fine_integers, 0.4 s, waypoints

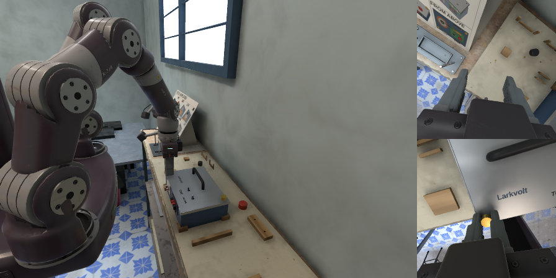R 323 98 942, 0 -1 -100, -8 -100 1, 16. L 371 330 1008, 28 14 -95, 42 -91 -1, 60. Base. Camera 196 -556 1336, 36 85 -38, 93 -37 5
32313,9781,94237,31304,-1259,-25,1645,37090,32970,100781,-29613,-6470,-4760,5974,0,0,0

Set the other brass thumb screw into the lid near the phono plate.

32440,9796,94167,27566,-15083,173,916,37134,32985,100758,-29605,-6465,-4746,5975,5,-2,-1
